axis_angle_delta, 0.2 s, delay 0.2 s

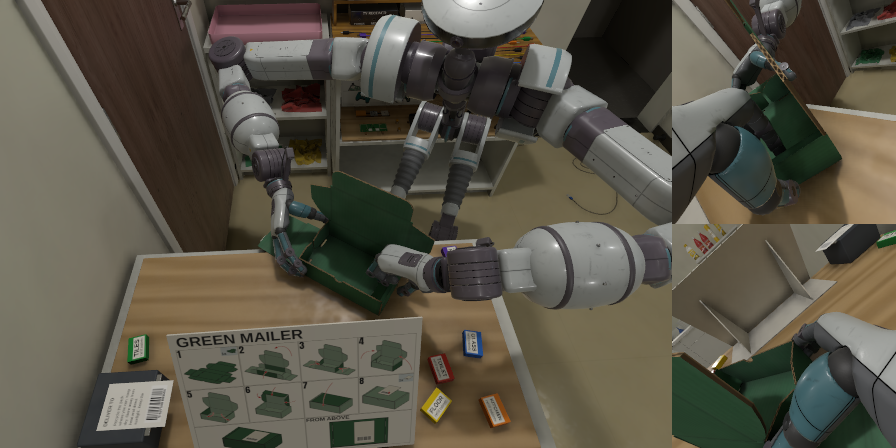R 629 -170 54, 8 93 -37, 99 -11 -6, 119, tips 20 -16 149, 30 137 149, 6 138 149. L 658 24 57, -2 -10 -99, 17 98 -10, 19, tips 21 -32 153, 23 -85 155, 8 -58 101. Base. Camera 1091 73 818, -56 -24 -79, -40 91 1

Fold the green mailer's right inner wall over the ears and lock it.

right position: 0.0 0.1 -0.1; rotation: -0.06 0.93 0.37 0.7; gripper: 11.9; thumb: 0.0 0.0 0.1; index: 0.0 0.0 0.0; middle: 0.0 0.1 0.0
left position: 0.0 0.1 -0.4; rotation: 0.49 0.87 -0.03 0.4; gripper: 1.9; thumb: 0.0 -0.1 0.0; index: 0.0 0.0 0.0; middle: 0.1 0.1 -0.1
base: 0.0 0.0 0.0
